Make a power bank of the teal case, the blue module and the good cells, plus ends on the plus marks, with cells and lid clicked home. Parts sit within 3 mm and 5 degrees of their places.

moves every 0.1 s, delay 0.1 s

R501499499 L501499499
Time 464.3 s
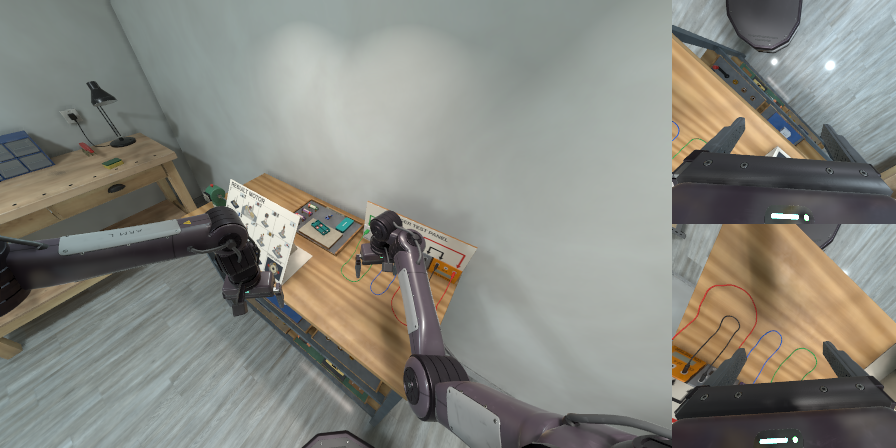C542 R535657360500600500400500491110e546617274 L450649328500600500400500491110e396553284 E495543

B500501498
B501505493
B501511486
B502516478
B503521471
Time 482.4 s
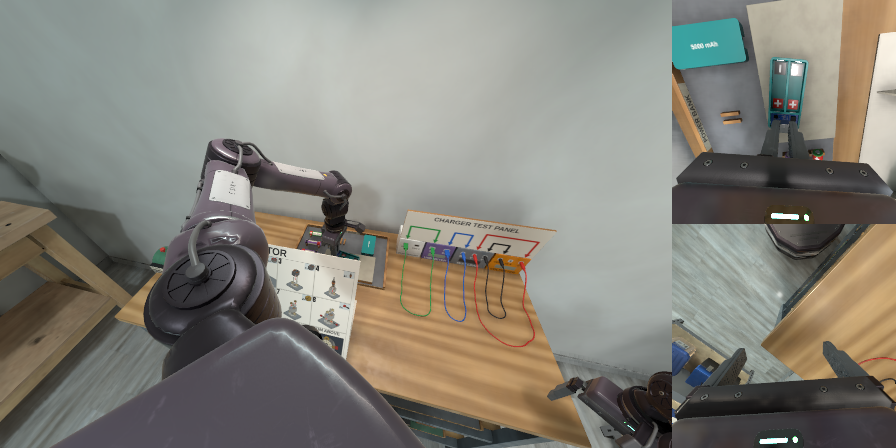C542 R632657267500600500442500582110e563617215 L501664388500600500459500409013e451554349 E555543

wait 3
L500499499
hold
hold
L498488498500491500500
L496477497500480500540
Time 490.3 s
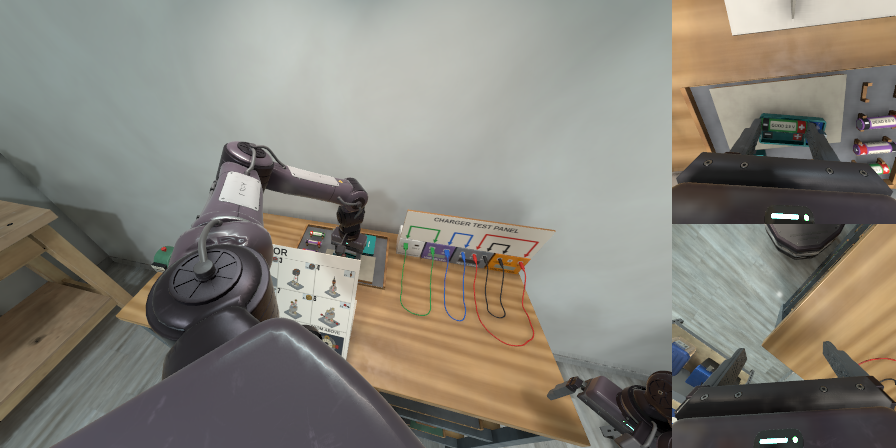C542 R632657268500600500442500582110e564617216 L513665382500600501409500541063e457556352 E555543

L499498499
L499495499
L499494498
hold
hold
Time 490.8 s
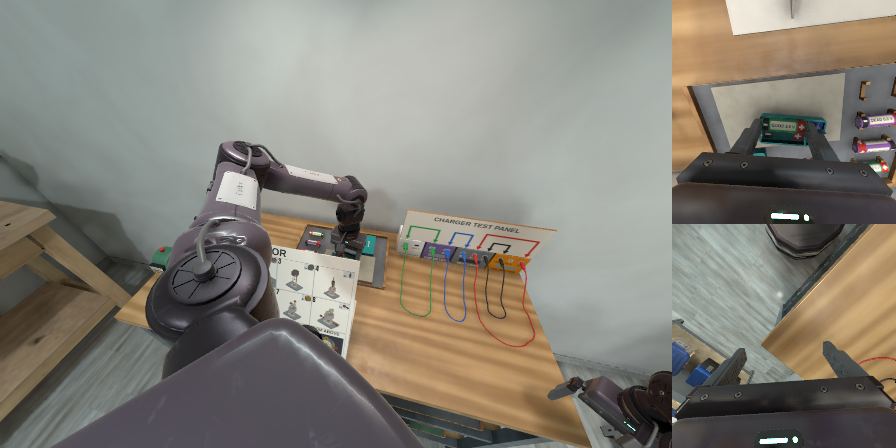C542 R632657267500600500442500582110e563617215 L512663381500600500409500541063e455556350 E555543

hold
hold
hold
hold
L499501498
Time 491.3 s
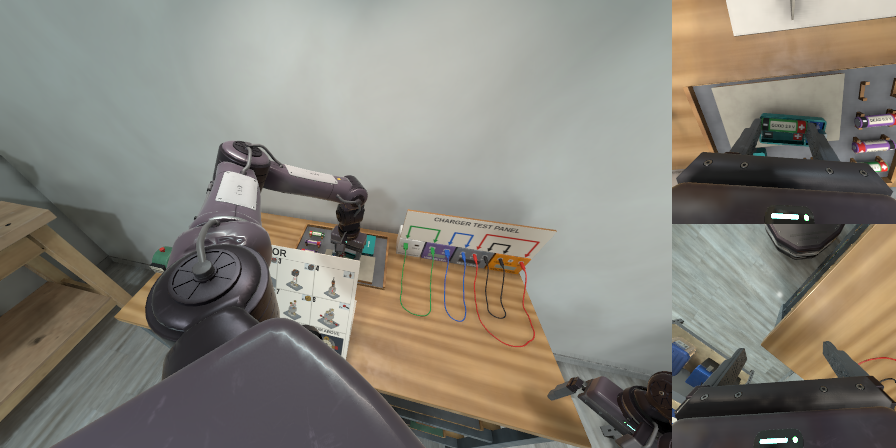C542 R631657267500600500442500582110e563617215 L512663381500600500409500541063e455556351 E555543

L500503498500500500510
L500502499500500500507
hold
hold
hold
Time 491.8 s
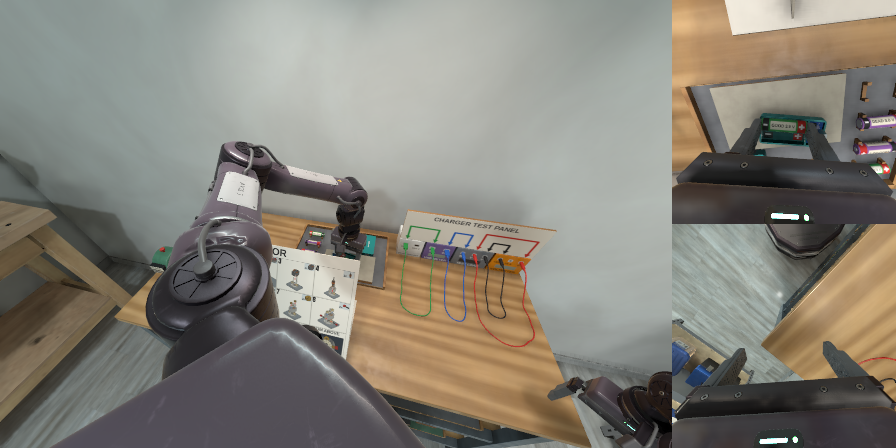C542 R631657267500600500442500582110e563617215 L512664381500600500409500541067e455556351 E555543

hold
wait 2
L498484500
L494472505500498500510
L480475522500495500500
L466486540500494500500
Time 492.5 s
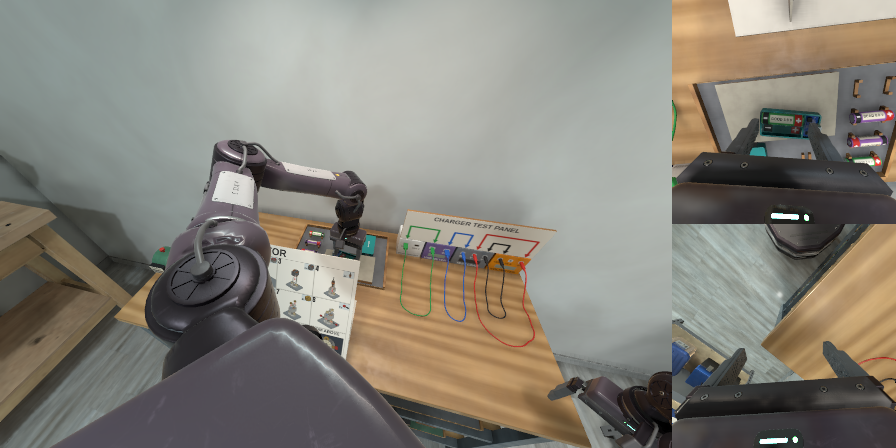C542 R631657267500600500442500582110e563617215 L511659382500600500408500540070e453555350 E555543

L458494550500493500500
L456499552500493500500e510499504
L458502550500493500500
L463504546501494500500
L473513531501495500500
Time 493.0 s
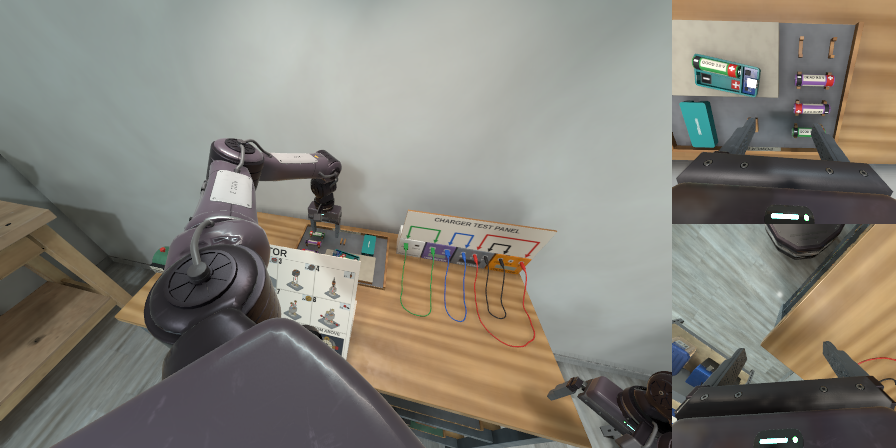C542 R632657267500600500442500582110e564617214 L490656408500600499404501528080e454555350 E555543

L486519515501497500500
L495513505
hold
hold
L499499497
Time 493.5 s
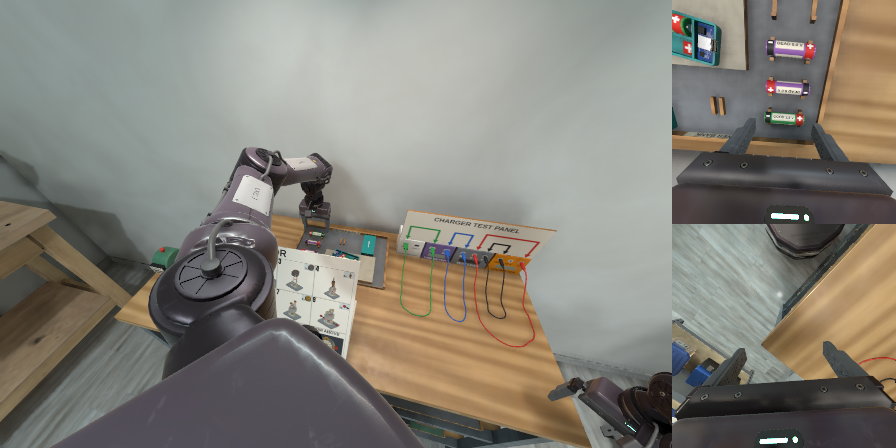C542 R632657267500600500442500582110e563617214 L482662418500600500403500523080e462560351 E555543

hold
L499504498500499501500
L500508497
L500510497
L499509497500500500460
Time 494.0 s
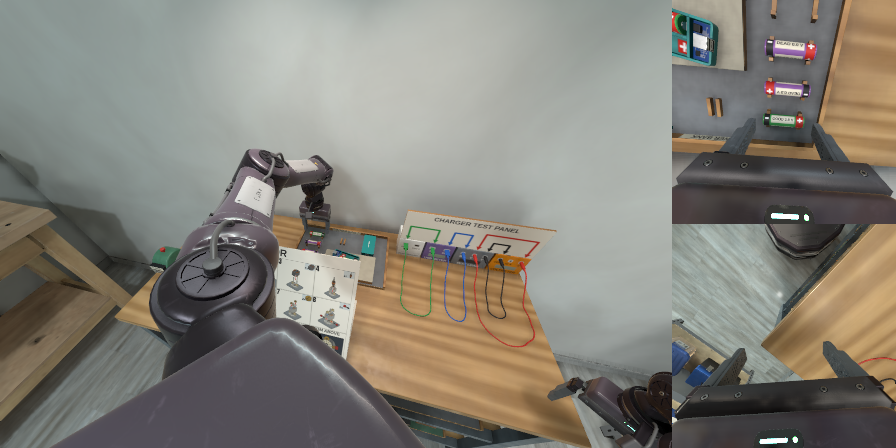C542 R632657267500600500442500582110e563617215 L482665417500600500402500522080e463561352 E555543

L499506498500500500460
L500503498500500500460
hold
L500499498501500500460
L499498498501500499490
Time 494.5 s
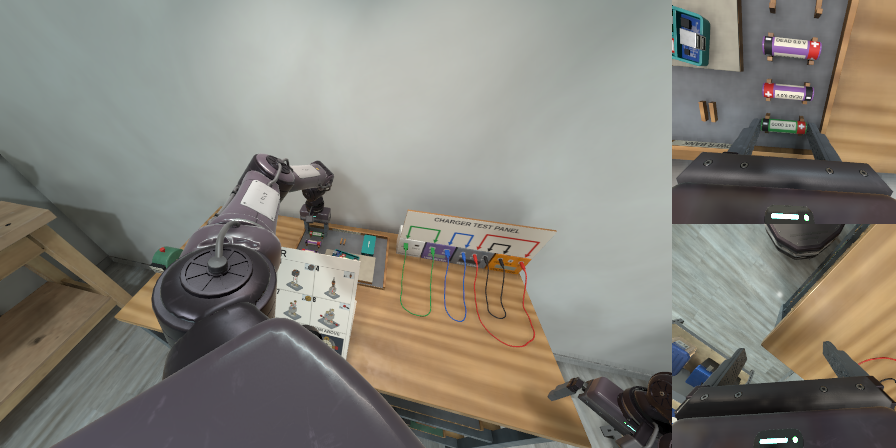C542 R632657267500600500442500582110e563617215 L482668417499600500403500522064e465563352 E555543

L499498498500500499490
L499499498500500500490
hold
hold
hold
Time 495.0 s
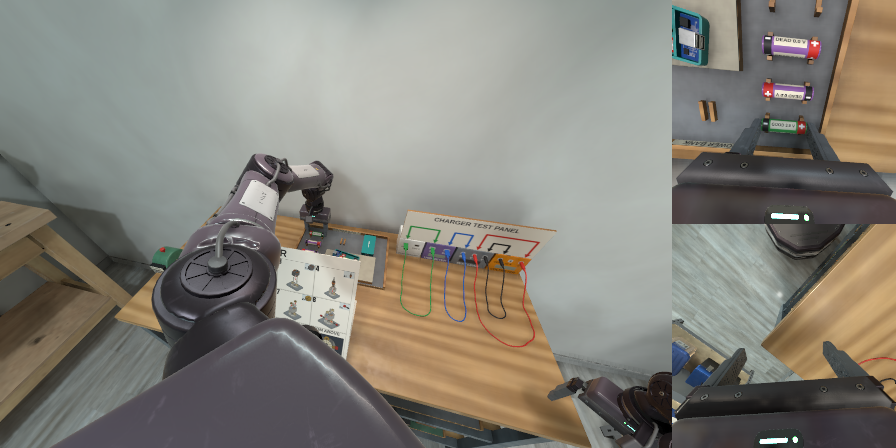C542 R632657267500600500442500582110e563617215 L482668418500600500403500522063e465563352 E555543

hold
L500484497
L503470494
L516467481500503500500
L531473466500506500500e481482498
L541484456500507500500
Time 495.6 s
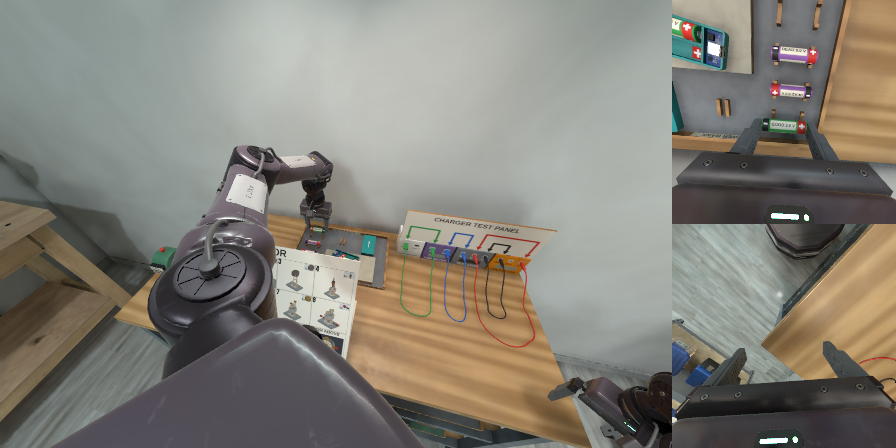C542 R632657267500600499442500582110e563617214 L485659414500600500403500524063e458557351 E555543

L546495452499508500500
L547500452499508500500
L544503456500507500500
L532509467500505500500
L519512479499503500500e516500503
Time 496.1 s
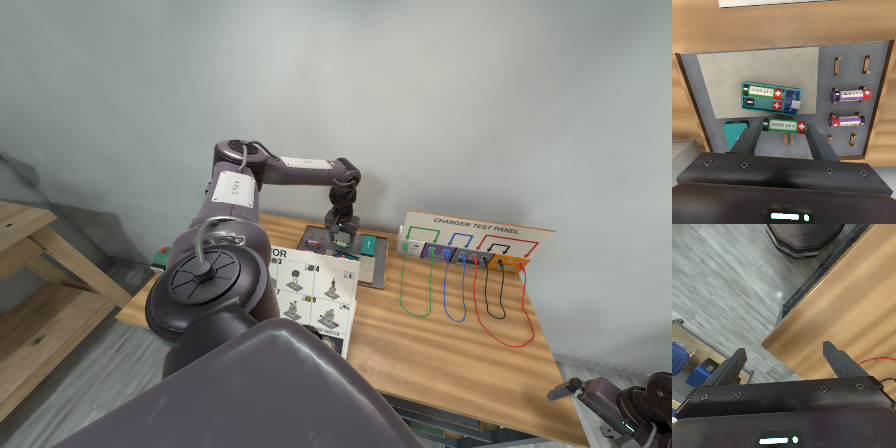C542 R632658267500600500442500582110e563617214 L509657391500600501407499537063e455555351 E555543

L508508489e511501502
L502502496500501499500e504502501
Le503500501
L499498499
hold
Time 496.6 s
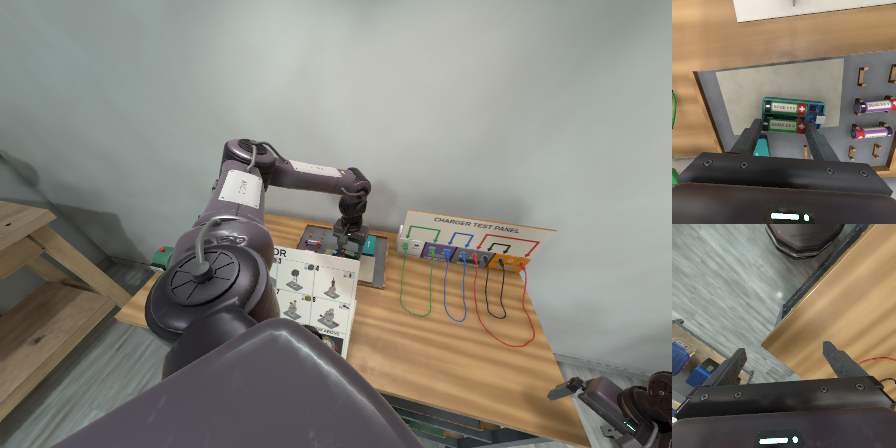C542 R631657267500600500442500582110e563617215 L514660385500600500409500540063e458555351 E555543

hold
hold
hold
L500498500
hold
hold
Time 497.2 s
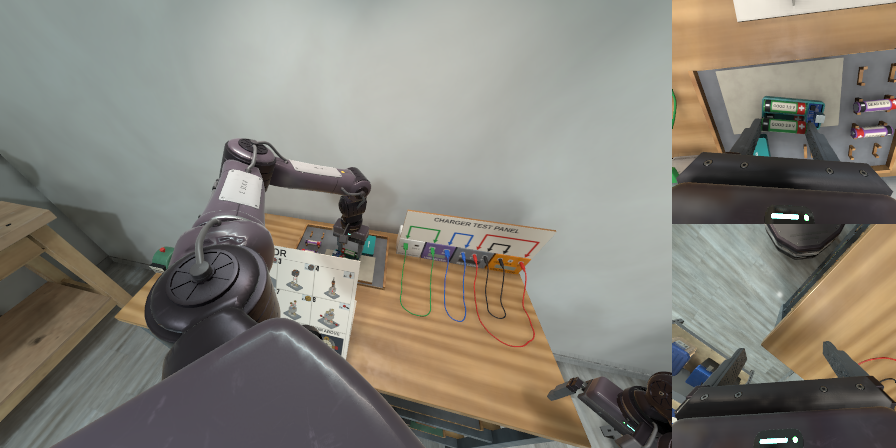C542 R632657267500600500442500582110e563617215 L514660386500600500409500540063e458555351 E555543

hold
L499504498
L499509498
L499509499
L500507499
L500505498
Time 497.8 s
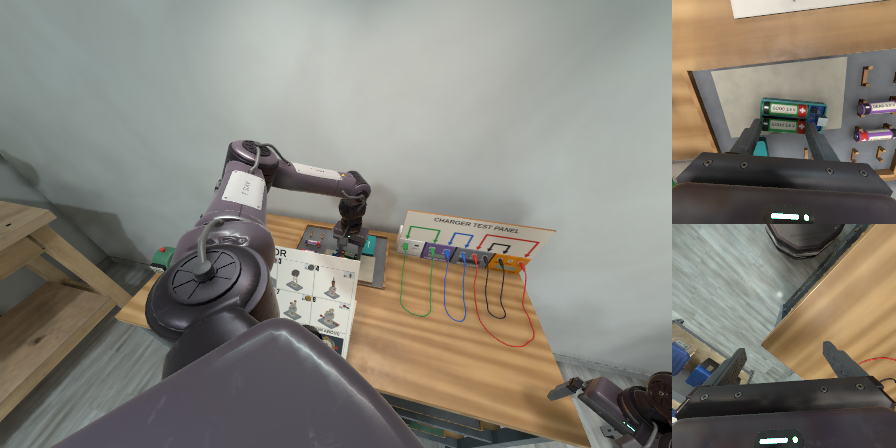C542 R631658267500600500442500582110e563617215 L514663386500600500409500540063e459556352 E555543

L499505498
L499506499
L500508499
hold
hold
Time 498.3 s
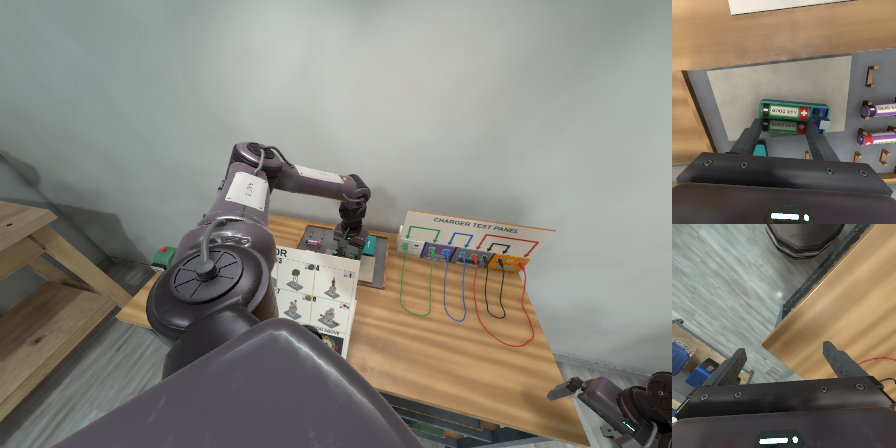C542 R632658268500600500442500582110e564617216 L514665387500600500408500540063e461557353 E555543

L499504499
L499500499
L499497499
L500494499
hold
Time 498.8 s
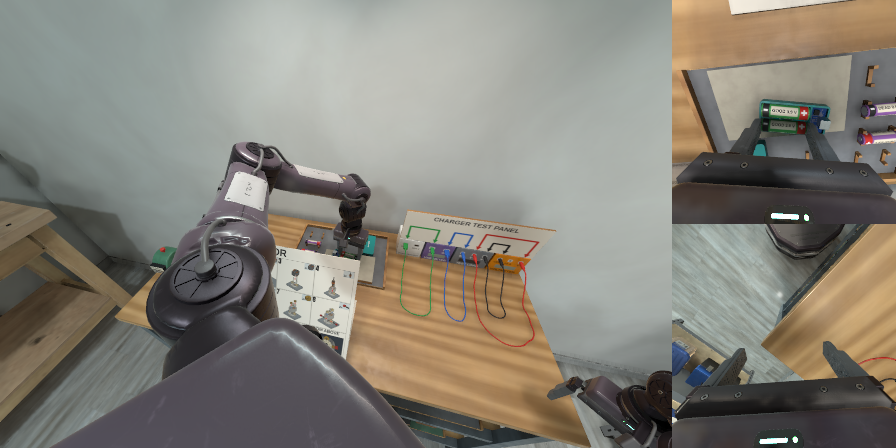C542 R632658267500600499442500582110e563617215 L514665386500600500408500540063e460557352 E555543

L499496497
hold
hold
hold
L500501499
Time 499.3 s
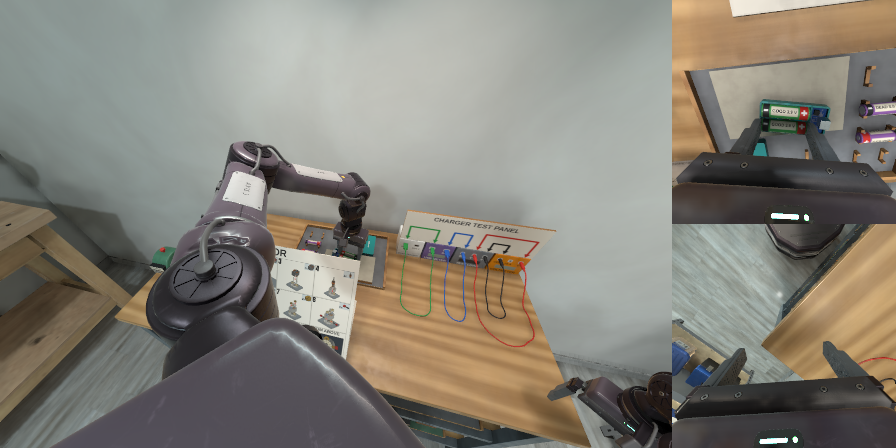C542 R631657267500600500442500582110e563617215 L514664386500600500409500540063e459557352 E555543

L500503498500500500510
L500502498501500500507
hold
L499499499500500500500
L499499499
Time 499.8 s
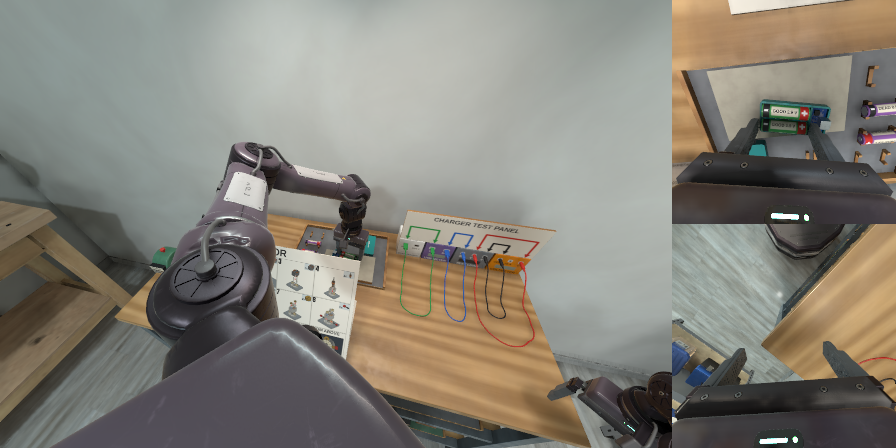C542 R631657267500600500442500582110e563617215 L514665386500600501409500540073e460557352 E555543

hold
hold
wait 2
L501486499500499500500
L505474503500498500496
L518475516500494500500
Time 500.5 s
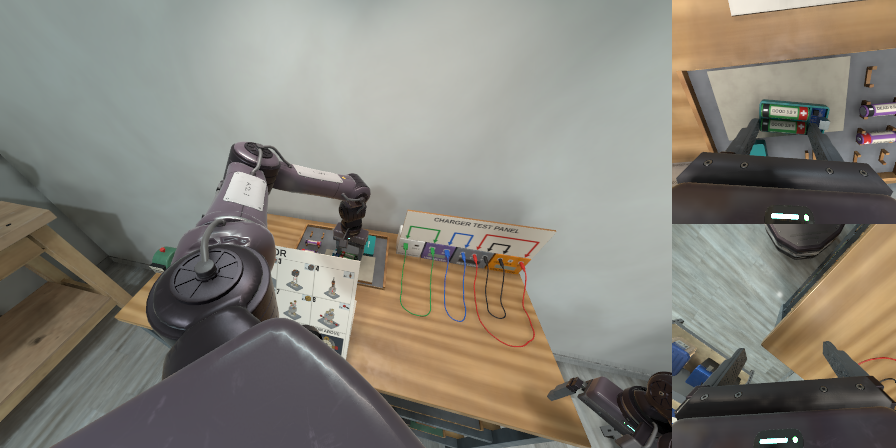C542 R631658267500600500442500582110e563617215 L514663386500600500408500540070e459556351 E555543

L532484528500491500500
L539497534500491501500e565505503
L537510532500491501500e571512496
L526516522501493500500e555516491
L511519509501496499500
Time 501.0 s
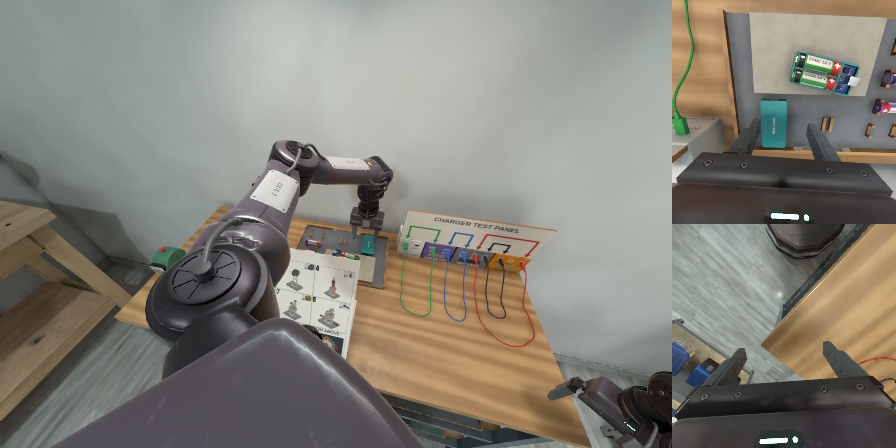C542 R631657267500600499442500582110e563617214 L532659402500600499403500525066e487559351 E555543

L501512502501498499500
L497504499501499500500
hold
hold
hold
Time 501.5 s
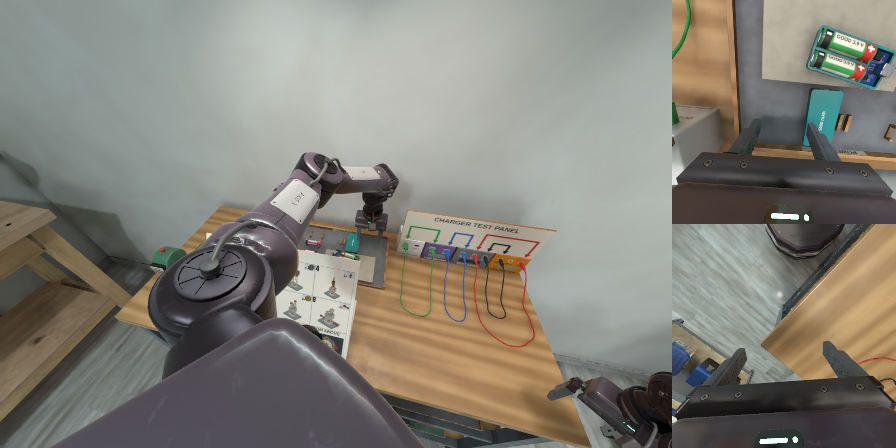C542 R631657267500600500442500582110e563617215 L533664404500600500402500522066e490562350 E555543

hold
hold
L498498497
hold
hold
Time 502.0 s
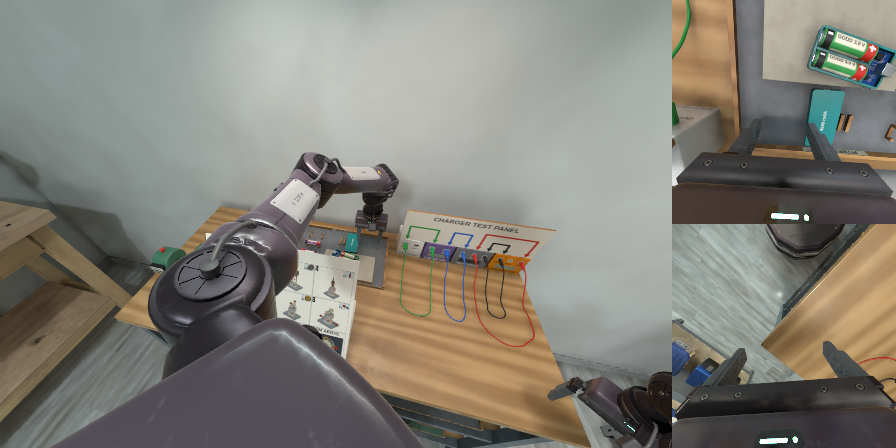C542 R631657267500600500442500582110e563617215 L533664403500600500402500522066e490562350 E555543

hold
L497485498
L491474499500499500500
L472480501
L455495503500498500500
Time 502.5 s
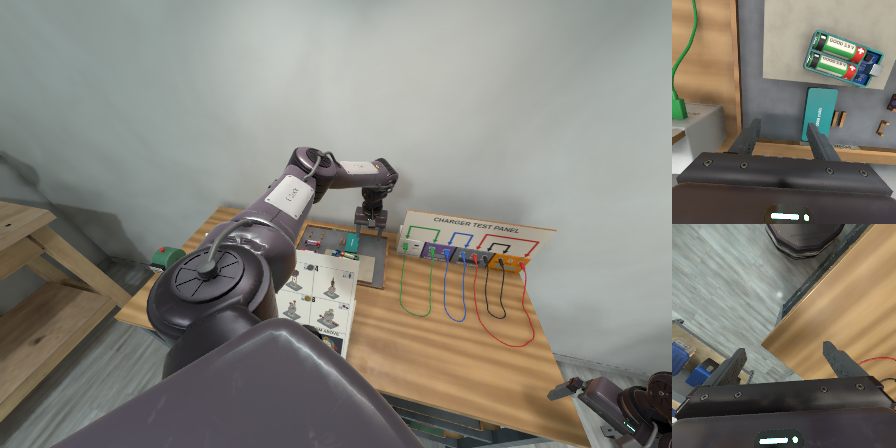C542 R631658267500600500442500582110e563617214 L532659404500600500402500522066e486559351 E555543

L463510503
L481518501
L495514499
hold
hold
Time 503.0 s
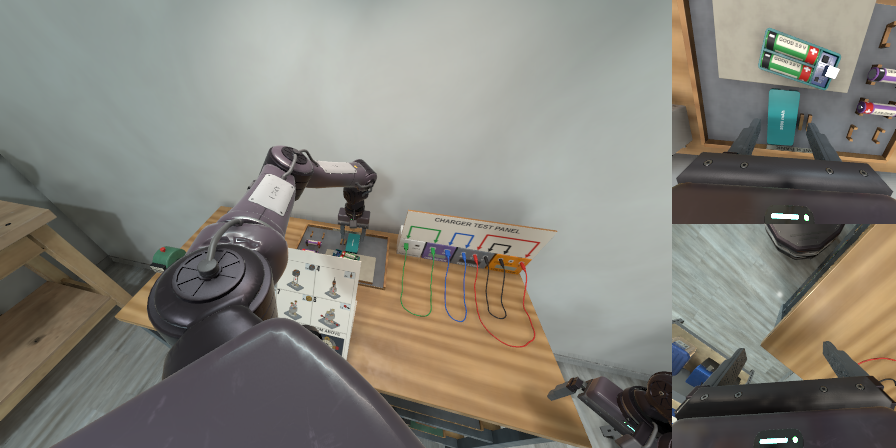C542 R632657267500600500442500582110e564617214 L518663405500600500402500520066e476560352 E555543

hold
hold
hold
L499504498
L500510497
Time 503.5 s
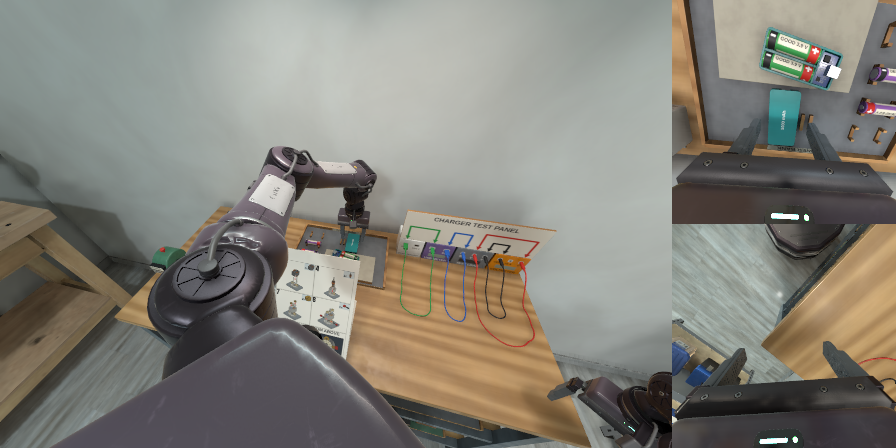C542 R631657267500600500442500582110e563617215 L518663406500600500402500520066e476560353 E555543

L500513498
L500512498500500500460
L499509498500500500460
L499504498501500499460
L499501498501500500460
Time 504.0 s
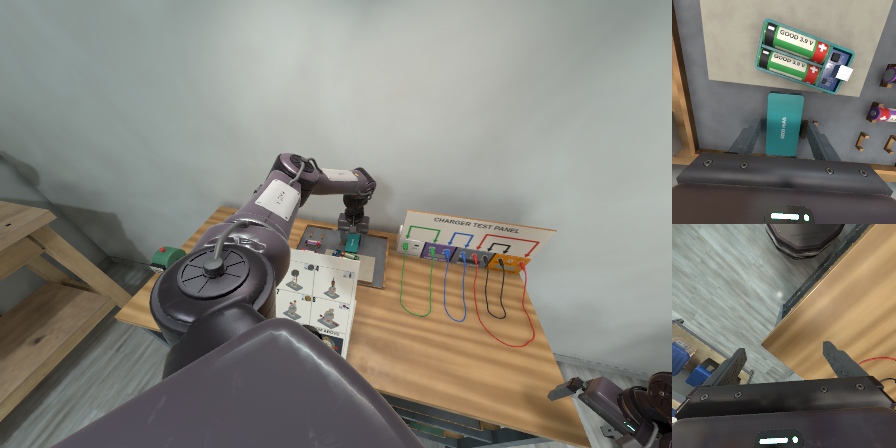C542 R631657267500600500442500582110e563617215 L518669405500600500402500520063e478563352 E555543

L499499498500500500460
L499499498500500500490
L499499498500500500490
L499499498500500500490
hold
hold
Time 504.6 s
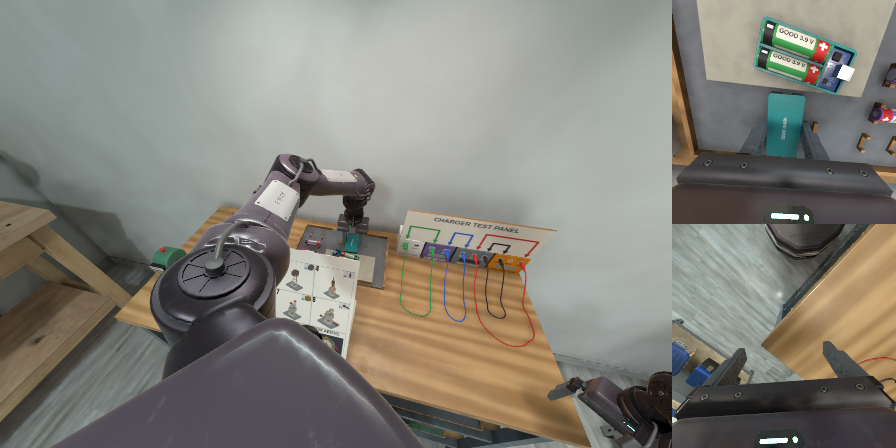C542 R631657267500600500442500582110e563617215 L518670405500600500402500520047e478564352 E555543

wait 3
L499487498e503492502
L499475498500501500500
L500473497500511500500
L499478495500522500500
L498483493500533501500
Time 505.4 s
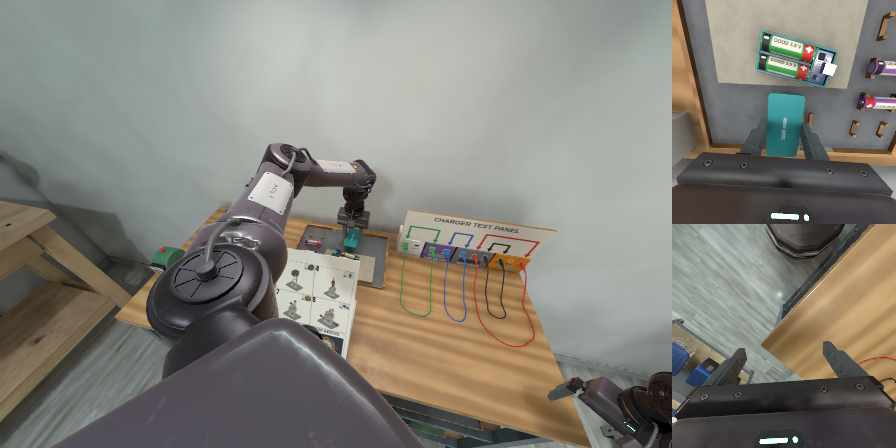C542 R631657267500600500442500582110e563617215 L518661405500600500405500531047e475558353 E555543

L497486492500542501500
L496489489500545500500
L495492486500545500500
L495495485500545500500
L495497484500546500500e491500498
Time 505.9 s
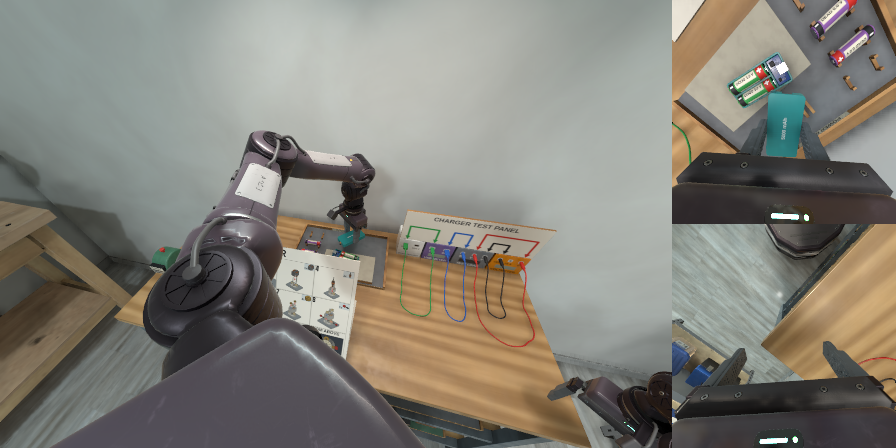C542 R631657267500600500442500582110e563617215 L516655400500600500456500590047e468552353 E555543

L494499484500546500500
L495500484500544500500
L496501485500537500500
L495502486500527500500e493505499
L497501491500515500500e497504500
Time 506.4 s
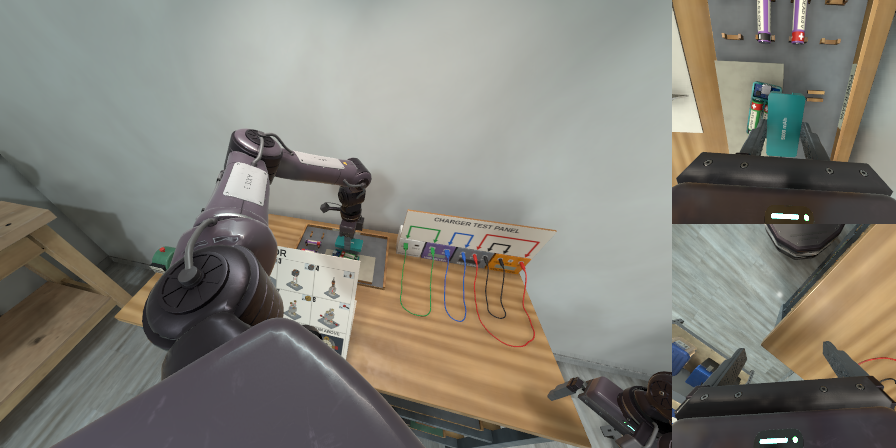C542 R631657267500600500442500582110e563617215 L513656392500600500532500595047e461551352 E555543

hold
hold
hold
L497501493494501503500
L494504487488501506500
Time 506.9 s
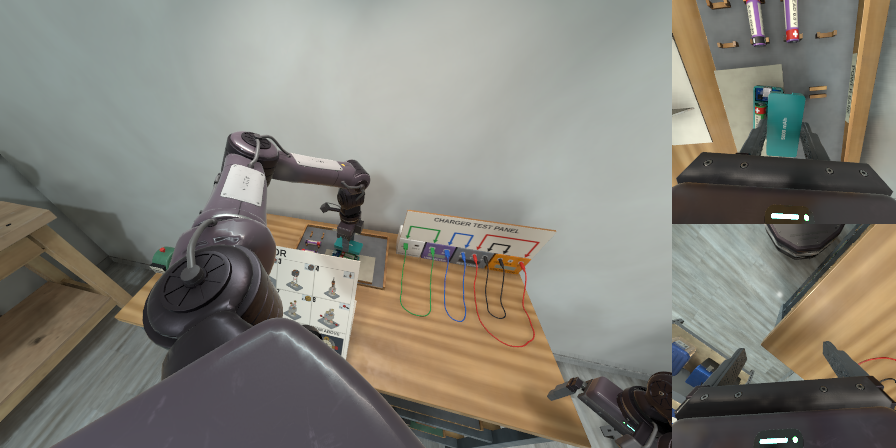C542 R632658267500600500442500582110e563617215 L513657391500600499540501592047e460552352 E555543

L495506486487501506500
L497507489490500505500
L497505492495500503500
L497503493
L497501494
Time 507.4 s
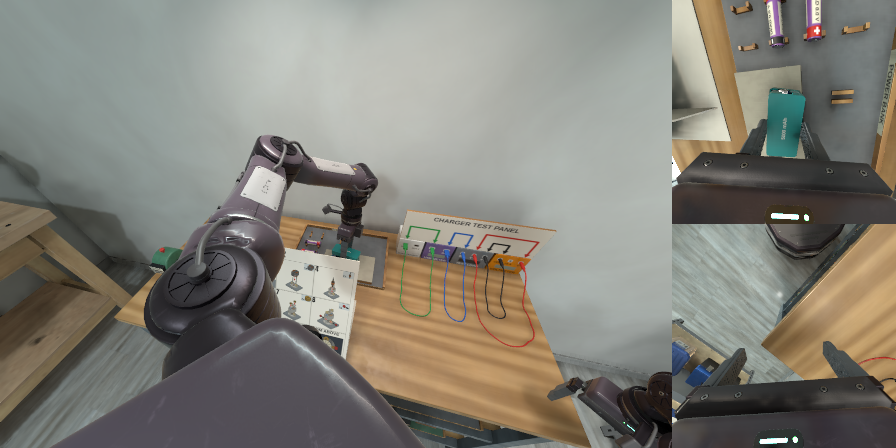C542 R631658267500600500442500582110e563617214 L510660386491598481540521589047e470554353 E555543

L497500494
L498500496504500498500
L500501498508500496500
L499501498511500495500
L499502498512500494500
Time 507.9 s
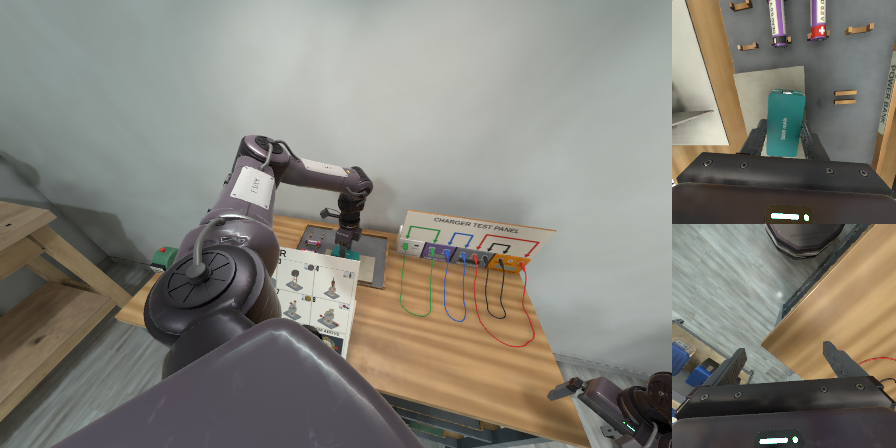C542 R631658267500600500442500582110e563617214 L510662384496600492541509591047e461554352 E555543

L500503498508500496500
L500503499504500498500
L501502499
L500501499
hold
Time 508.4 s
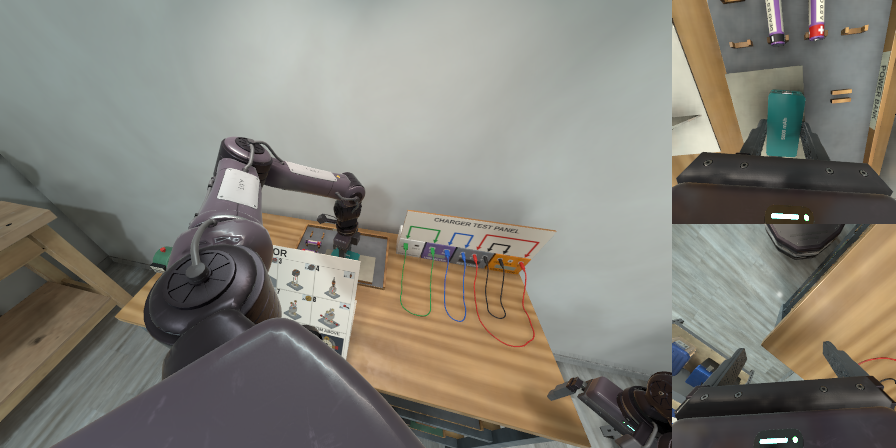C542 R632658267500600500442500582110e564617215 L510663385500600500541500591047e456554351 E555543

hold
L499504499
L499508499
L499511499
L499513499
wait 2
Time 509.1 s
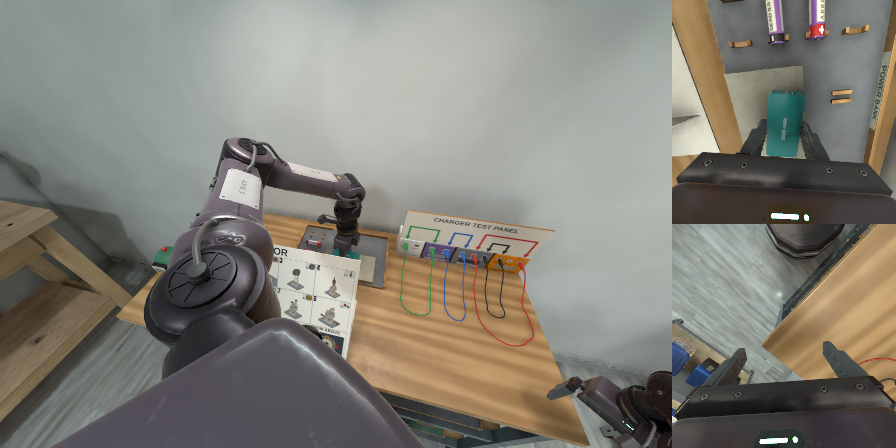C542 R632658268500600500442500582110e564617216 L511664386500600500541500591047e458555353 E555543

L499506499
L499501499
L499496499
L499492499
hold
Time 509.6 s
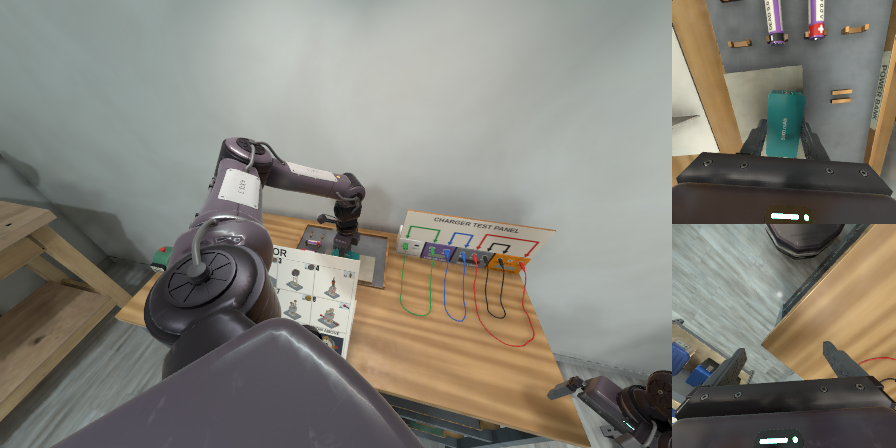C542 R632658267500600499442500582110e563617214 L510663385500600500541500591047e455554351 E555543

L500495496
hold
hold
hold
L499502499
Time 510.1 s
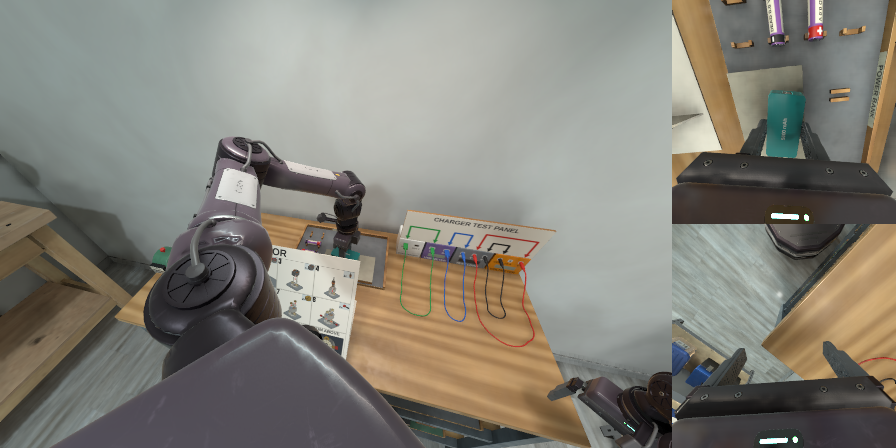C542 R631657267500600500442500582110e563617215 L510662384500600500541500591047e455554351 E555543

L499504499
L499504498
L500502499
hold
hold
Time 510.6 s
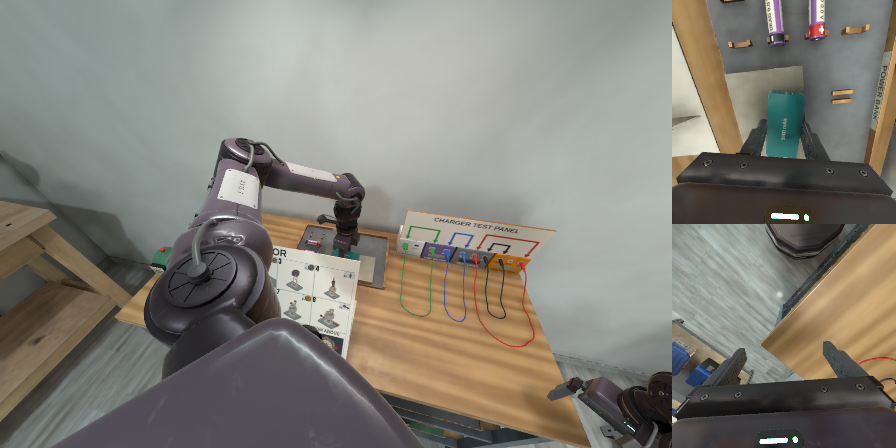C542 R632657267500600500442500582110e563617215 L510663384500600500541500591047e456555351 E555543

hold
L500500499500500500515
L500498499
L499489499
L499478499
L500468498
